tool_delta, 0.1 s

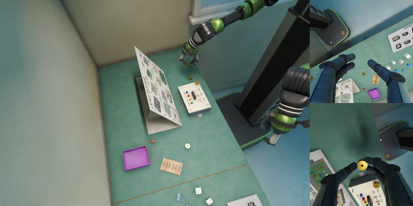R 134 821 777, 0 100 0, 100 0 -3, 17, tips 0 -18 145, 12 17 147, -12 17 147. L 355 657 247, 0 100 -1, -31 -1 -95, 29, tips 0 23 145, 12 -22 147, -12 -23 147. Base. Camera 926, -8 85 52, 100 9 0

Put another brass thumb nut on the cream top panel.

R424474495500499481485t500504499i500497499m500497499 L499500500500500500501t500500500i500500500m500500500 B500500500
